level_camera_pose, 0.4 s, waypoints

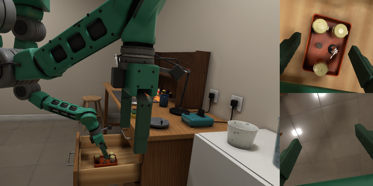R -5 149 339, 0 100 0, 31 0 -95, 104. L -153 553 945, 41 91 12, 29 0 -96, 91. Base. Camera 1101, 2 19 98, 100 -8 0
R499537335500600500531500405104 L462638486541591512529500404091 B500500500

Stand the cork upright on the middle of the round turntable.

L462639488541591512529500404038
